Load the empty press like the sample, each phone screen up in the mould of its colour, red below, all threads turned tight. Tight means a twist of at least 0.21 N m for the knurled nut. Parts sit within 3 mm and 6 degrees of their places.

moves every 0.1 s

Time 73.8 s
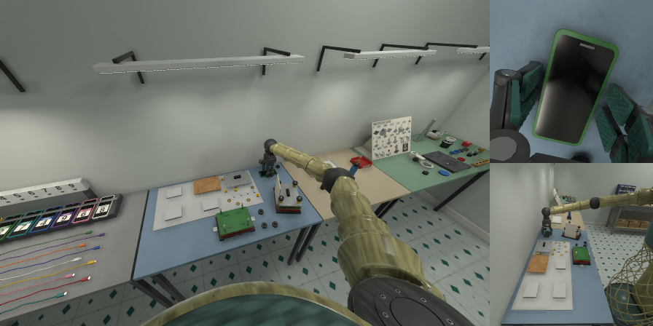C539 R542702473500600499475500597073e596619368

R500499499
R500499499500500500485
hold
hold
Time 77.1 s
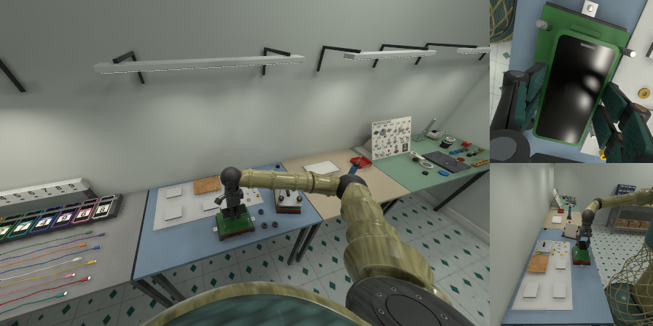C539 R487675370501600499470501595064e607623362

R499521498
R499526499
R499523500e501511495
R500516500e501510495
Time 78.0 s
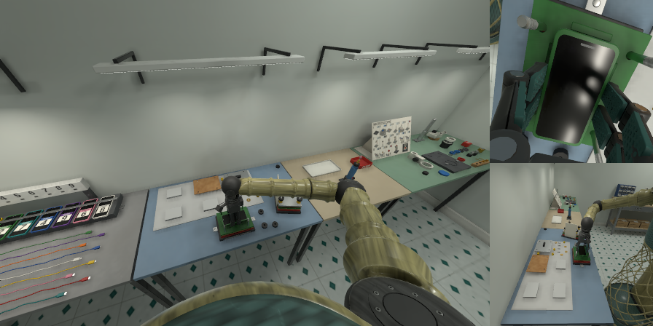C539 R487686370500600499470501595064e607628360

R499507501500501501500
R499507501
R500505500500501500500
hold
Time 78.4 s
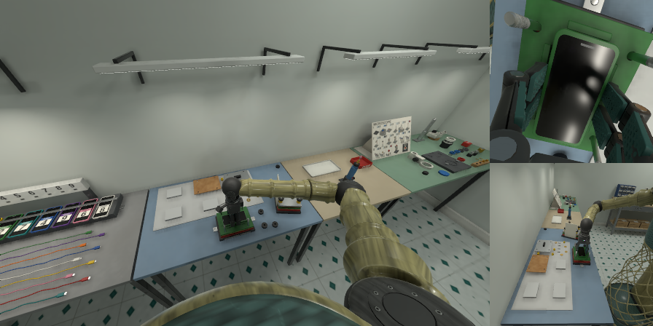C539 R486689371499600499471500596064e607629359

R500502500
hold
hold
R500497500
R500493500
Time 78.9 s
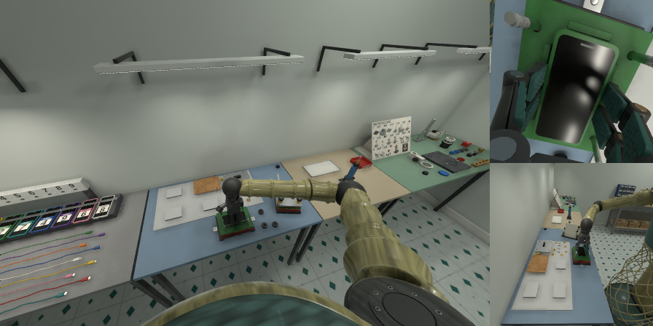C539 R487689371500600499472501596064e607628360

R499493499
hold
hold
hold
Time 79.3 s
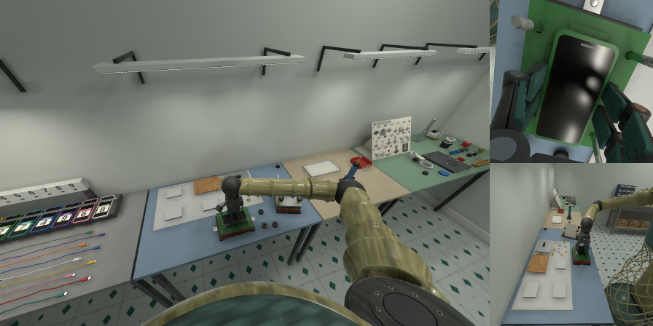C539 R486687370500600499472501596064e607628360

R499502501
R499504500
R500505500
R500504500
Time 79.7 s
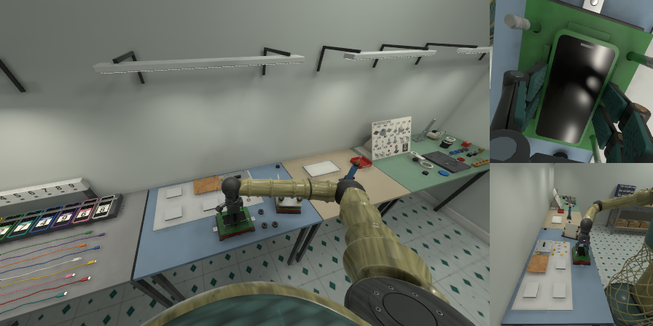C539 R486689371500600499472501596064e606628360

hold
hold
R500500500500500500500
hold
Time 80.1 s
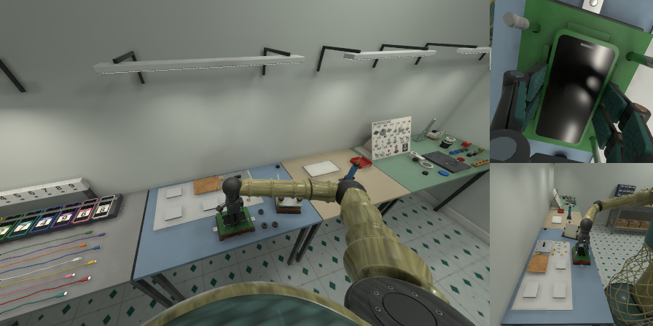C539 R486689371498600499471501596064e607628359

hold
hold
R499500500500500499510
hold
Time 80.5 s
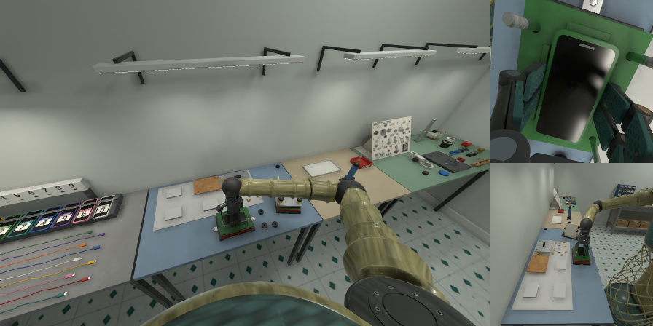C539 R486689371499600499472501596074e607628360

hold
hold
hold
hold
R500492499
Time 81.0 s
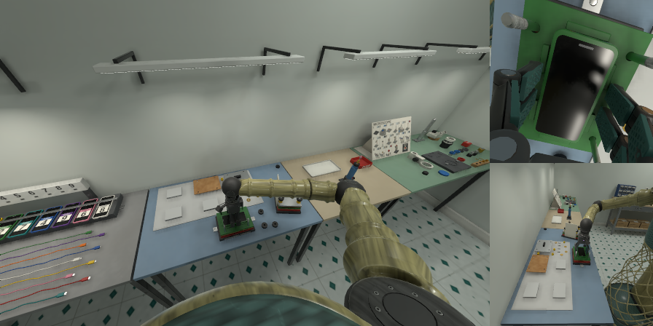C539 R486689371499600499472501596074e607628360

R500482499500500499500
R499471501
R496465504502500500460e496488507
R484466515508500502460e489491509
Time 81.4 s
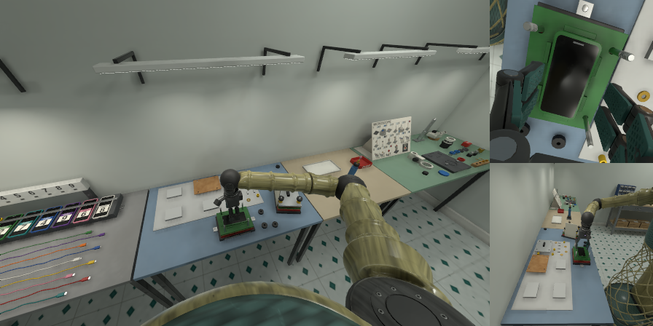C539 R485676372499600502472498596062e606623362

R471474525514500504460e480494512
R462482533519500506467e474496513
R459491536521500506500e472501511
R460504536521500506500e472506508
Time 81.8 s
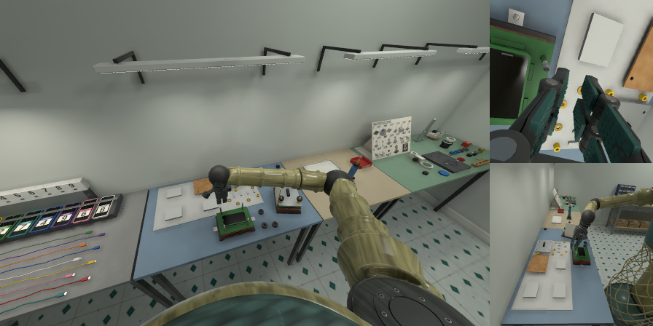C539 R468669387491595530473469591018e595622368

R461518535521500506500e474513504
R461524534521500506500e474518501
R462526534520499506500e474519499
R463525533520499506500e474520498
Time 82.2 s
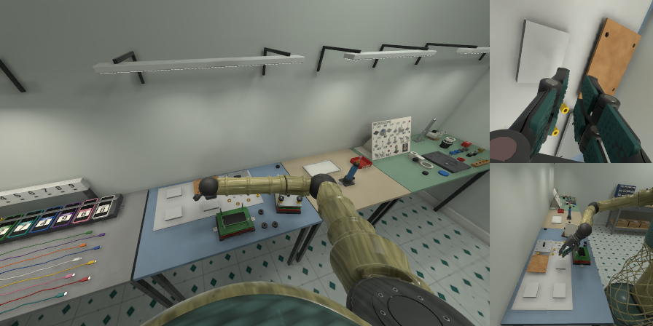C539 R451679403483581556477442578018e583628369

R465524531519500506500e474520497
R471523525516500505500e477518496
R477521519513499504500e482516495
R486519511509499503500
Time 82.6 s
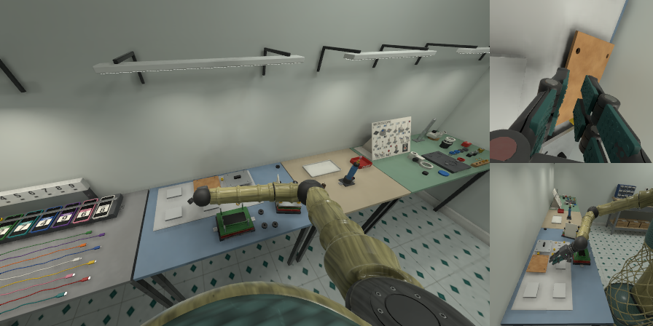C539 R439689413479566572481425564018e572636367

R495517504
R499511501
hold
hold
hold
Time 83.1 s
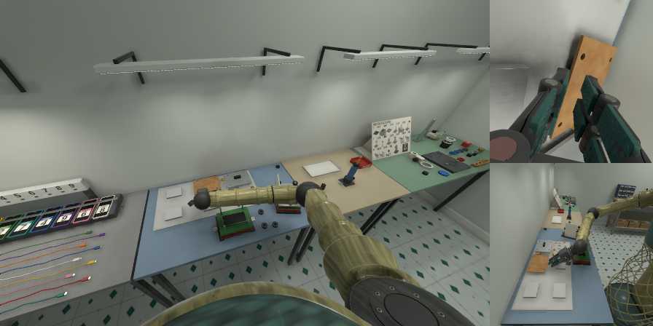C539 R439692414478565573481424562018e571638366

hold
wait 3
R499504504
R498508509
R497510511
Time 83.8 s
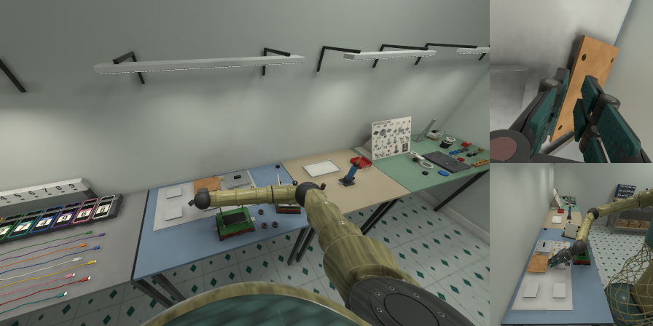C539 R438694416478565573481424562018e570638367

R497510511
R497509510
R497507509
R497504508e496504499
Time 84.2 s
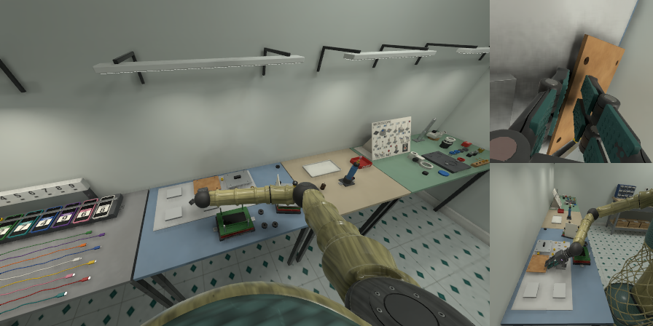C539 R437698420478565573481424562018e568639367

R498501506
R499500503
R499500502
hold
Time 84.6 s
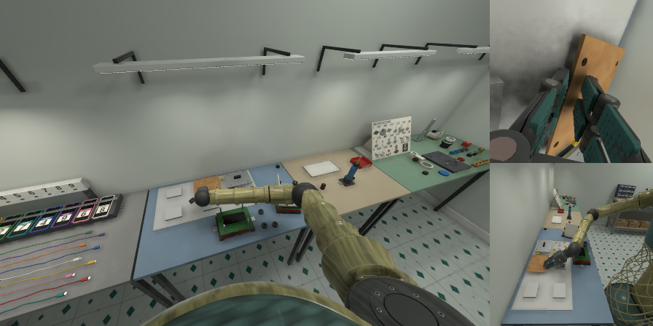C539 R436698422478565573481424562018e567639366

R500500500501500500482
hold
hold
hold
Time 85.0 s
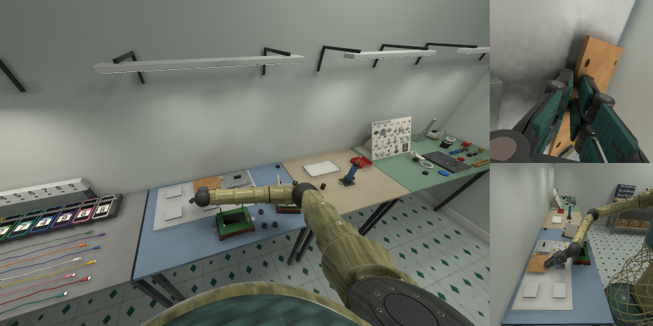C539 R436698422478564574481423561009e567639366

hold
hold
R500493499502500501500
R500484498506500502500
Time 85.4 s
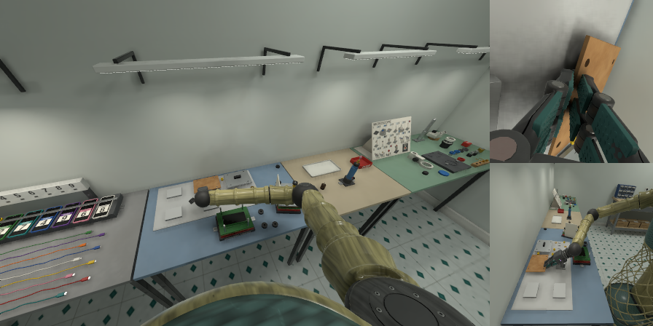C539 R436696422477562575482421559008e568639366

R501475497509500503500
R501469496513500504500e507499499
R501466494515501504500e507501498
R502465492517501505500e508501498
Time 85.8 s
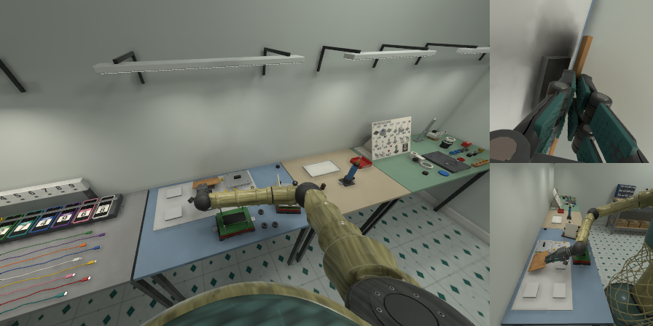C539 R437684420474546585487411544005e570639366

R503464489519500506500e509502498
R505466486519500505500e509503497
R510472481516500504500
R516479475513500504500
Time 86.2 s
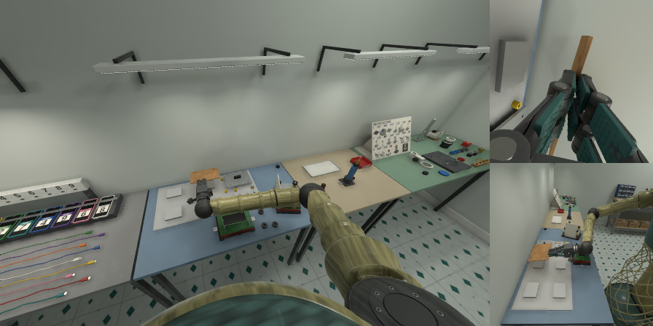C539 R439669414472521594494402520004e575639365

R523489467508500503500
R529495462504500501500e527507489
R532498459503500500500
R532499458503500501500
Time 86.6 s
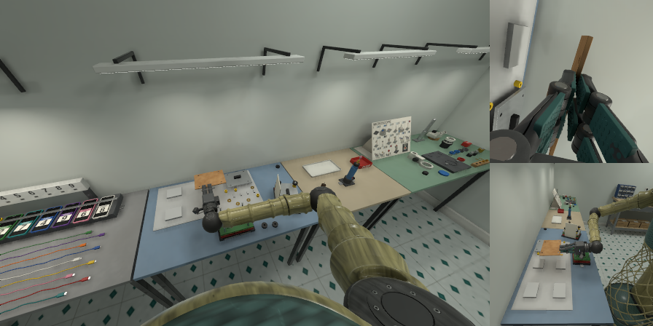C539 R451666398471512595496401512004e586641361

R531499458e526506487
R531499459502501501500e525507486
R532499459503501501500e525506486
R531500458e525505486
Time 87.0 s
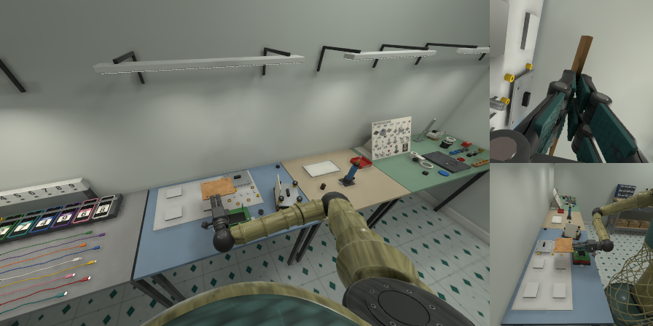C539 R465666380470509595498400509004e598643356

R531502459502500500500e524506485
R531505459502500500500e524507483
R530508460503500501500e522508483
R528510463e519508483
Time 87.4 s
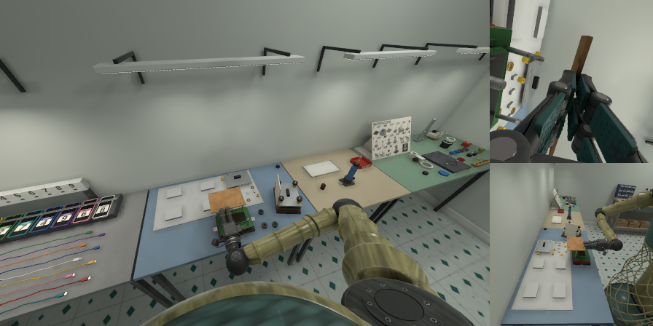C539 R479668362470506595499400506004e608646349

R523512469e516508484
R518513476501500500500
R511515485
R505513494501500500500
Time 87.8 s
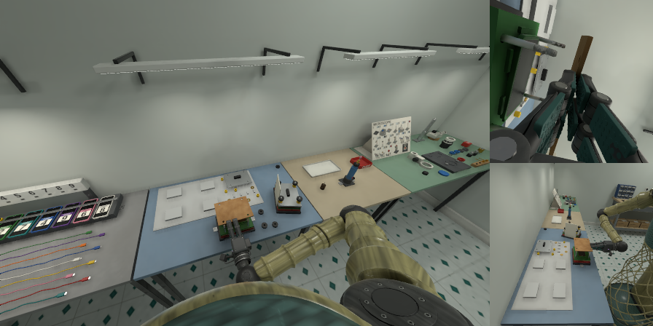C539 R487673352470505595499400505004e613649343

R501508498
R500503499
hold
hold
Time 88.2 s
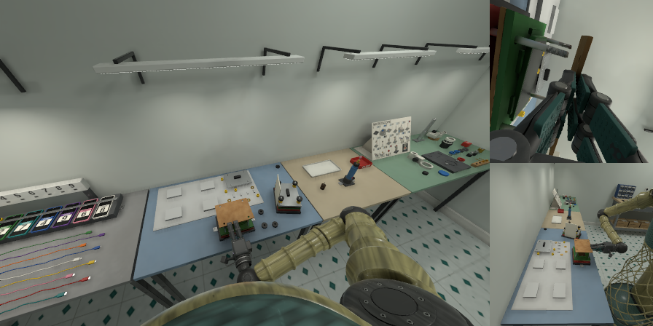C539 R487676351470504595499400504004e614649343

R499505501501501500500
R499510501502501501500
R499510500
R500506500
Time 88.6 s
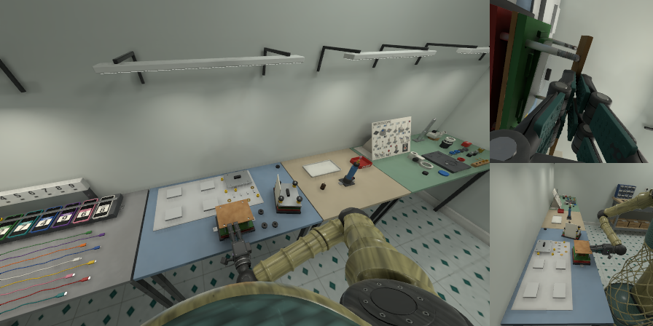C539 R487679351471502596500400502004e613651342

R500505499
R500505499
R499503500
hold
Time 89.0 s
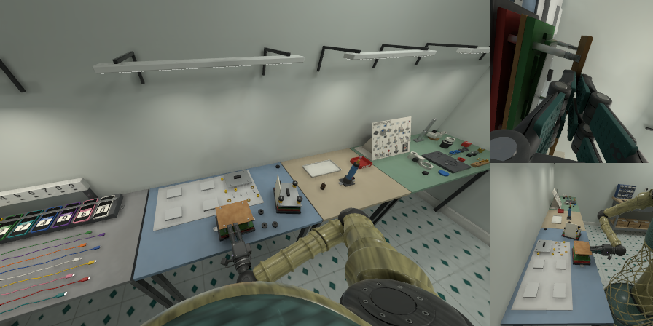C539 R487681351471502596500400503004e612651342

R500500500
hold
R500501500
R499504500
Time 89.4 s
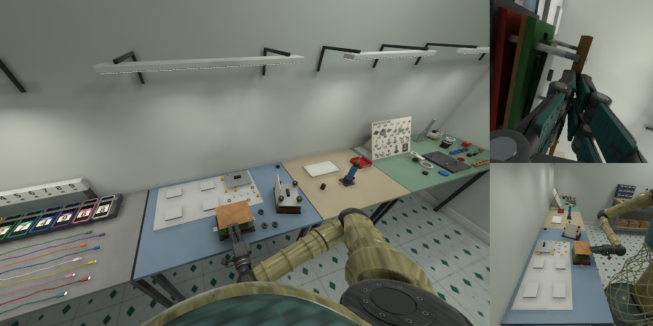C539 R487681351470503596500400503004e612651342

R499508500499500500500
R500509500e501504496
R500508500
R501505500
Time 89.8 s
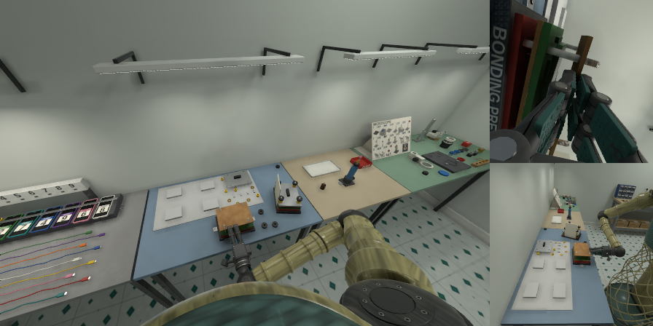C539 R487685352470503595500400503004e612652341

R501502500
R500501500
R499501501
R499500500
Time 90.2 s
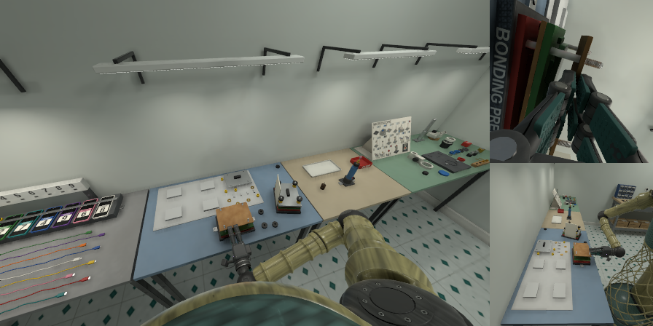C539 R487685352470503595500400503004e612653341

R499500499
R500500499
R501500499
R501501500
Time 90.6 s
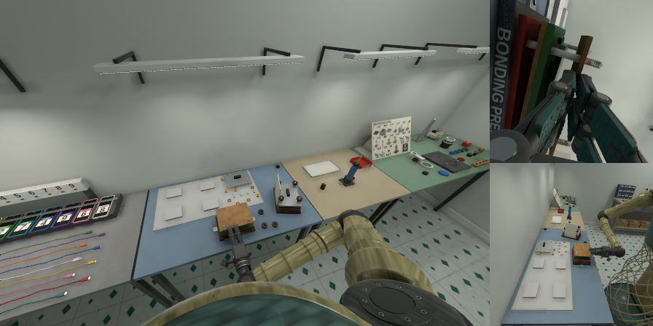C539 R487685351470503595500400504004e612653341

hold
R499501500
hold
R500500500
hold
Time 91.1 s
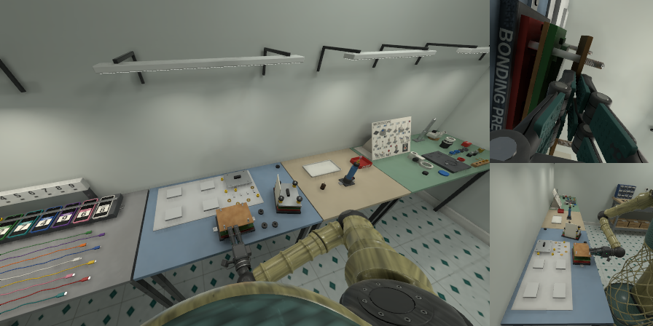C539 R487686351470503595500400504004e612653341

R500500500
R500504500499500499500
R500508500498500499500
R499508500496500499500
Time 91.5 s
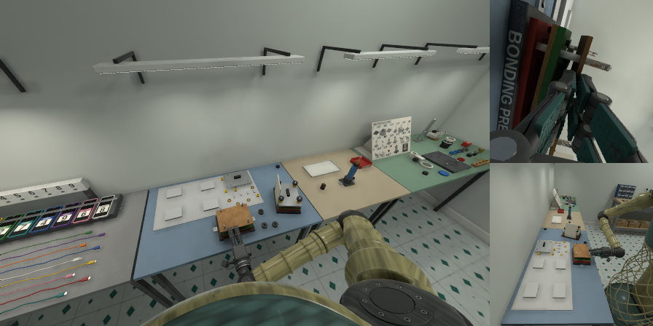C539 R487688351470506595499400506004e612653340

R499507500495500499510
R500504500497500499507
hold
R500501500
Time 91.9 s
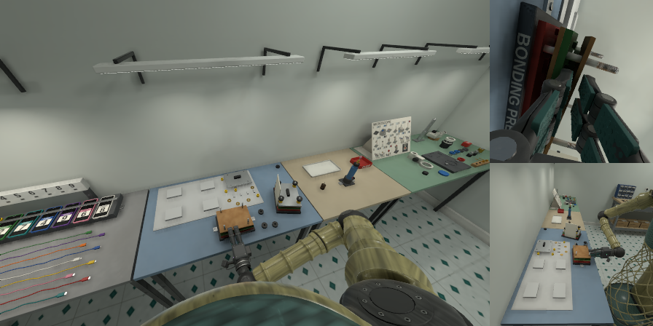C539 R487690352470509595498400509013e612653341

hold
hold
R502501492
R504498485
R504488485e504502496
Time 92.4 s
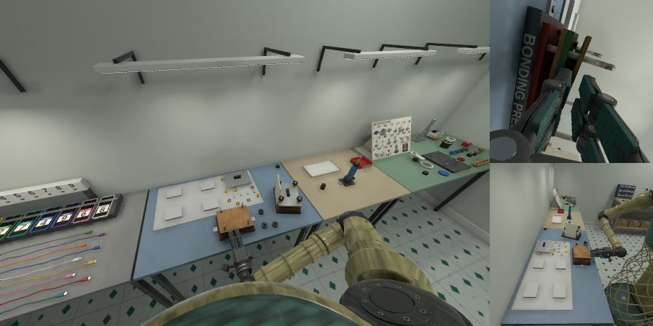C539 R488689347470510595498400509013e612653340

R502475492e505497499
R500464497e504491505
R498458504498500499500e502487510
R494463520495500498500e501481515
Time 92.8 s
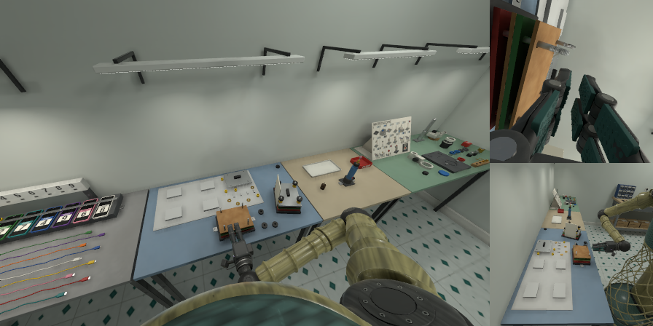C539 R488673348470513595497401512013e614650342

R489472535491500497500e500476519
R486481544488500497500e498474520
R485488548487500496519e498474519
R488493550485500495500e500472518
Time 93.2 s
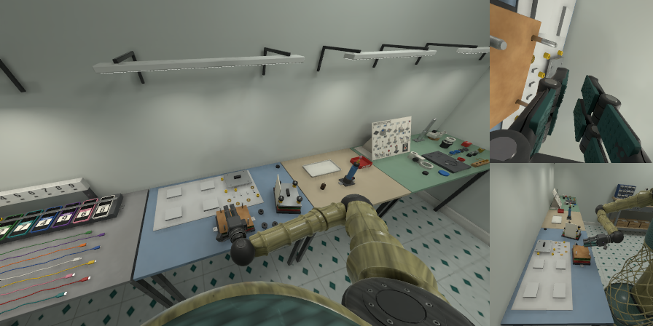C539 R482666368472531591491405530029e613639350

R491498551483500495500e502471516
R496505551482499495500e504471513
R501510551480499494500e505472511
R504513550479500493500e503474511
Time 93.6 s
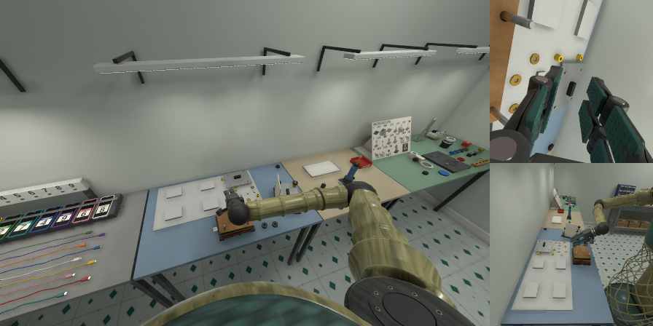C539 R481668391476558578483418555032e614627356

R504514549479500494500e500476511
R504515549479500494500e496479511
R505515549479500494500e491482512
R505515548479500494500e486486513
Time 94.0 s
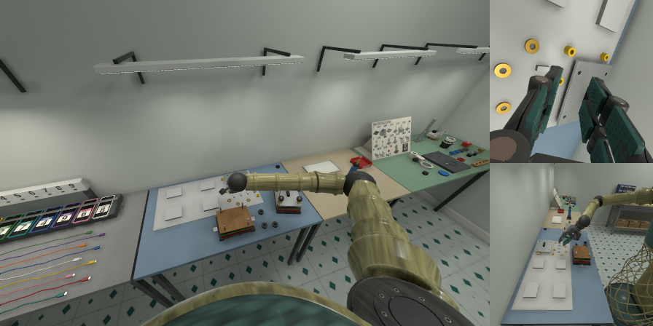C539 R483675413483581556476442578032e612618361

R505515548479500493500e480488515
R505514548479500493500e474491516
R504514548479500494500e470493516
R504513546480500494500e463495517
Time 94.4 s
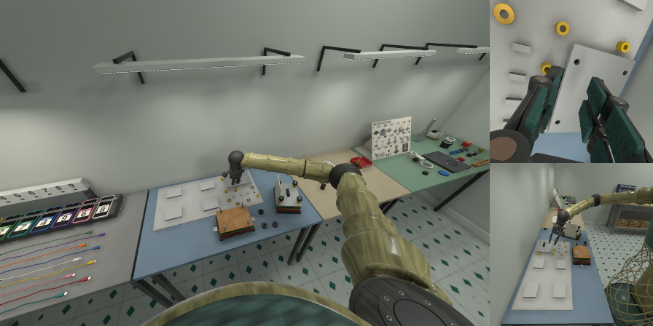C539 R485682435492596527472472592032e601614368

R504512544481500494500e459497516
R504511538484500495500e460498514
R503509531488500496500e463500511
R502506522491500497500
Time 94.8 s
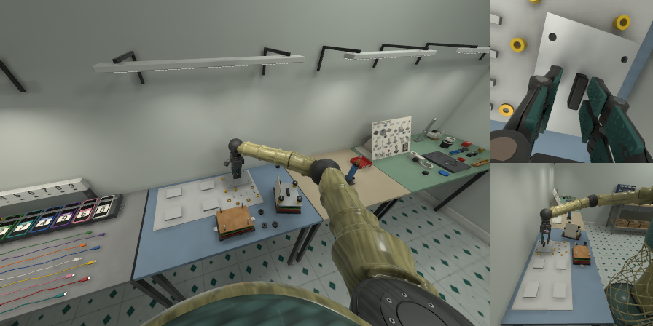C539 R486686451498600503470496595032e583613374

R502504514494500497500
R501502507
R500500502
hold
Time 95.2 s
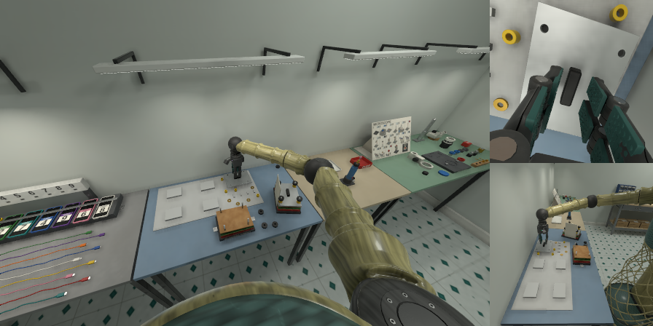C539 R487687454500600500470500595032e577613376

hold
R500505500
R500511500
R500513500
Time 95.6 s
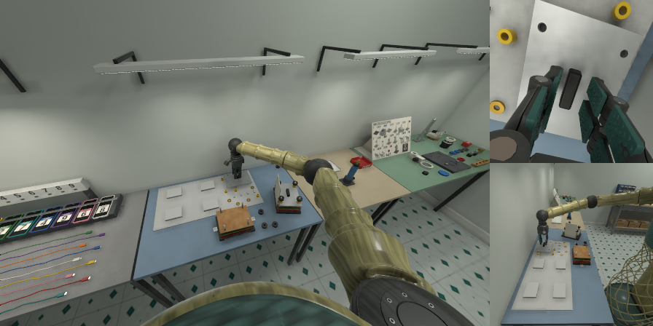C539 R487690454500600500470500595032e577613376

R499512499
R499511499
R499509499
R500505500
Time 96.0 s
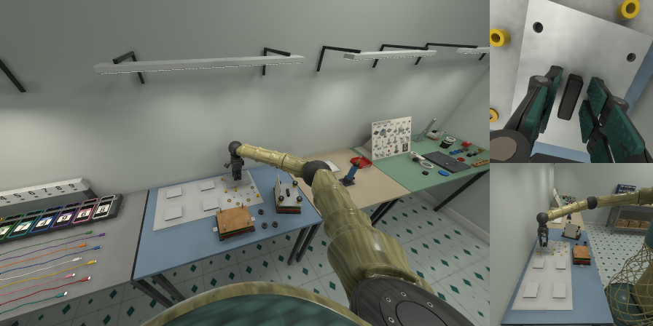C539 R487695454500600500470500595032e576615375

hold
hold
R500499500500500500468
hold
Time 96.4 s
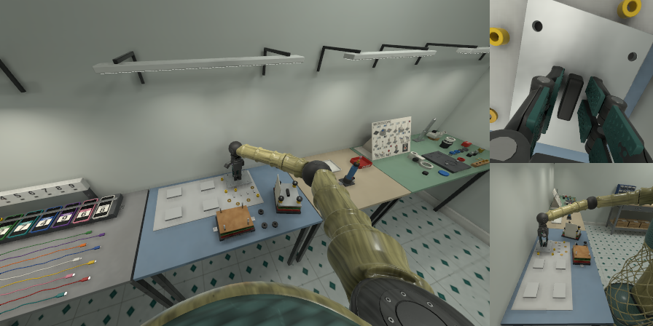C539 R487695454500600500470500595020e576616375

hold
hold
hold
hold
R499491498
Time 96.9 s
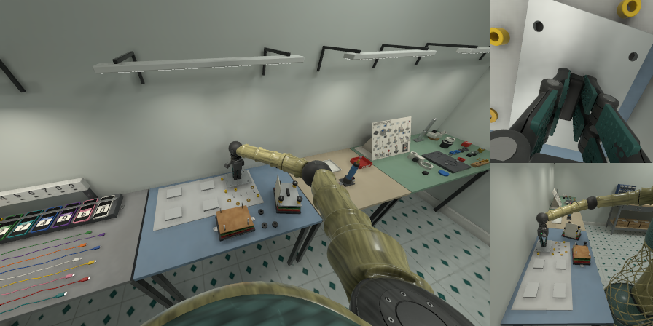C539 R487695454500600500470500595016e575615375

R499483494
R500477485
R500476473e521496497
R500477463
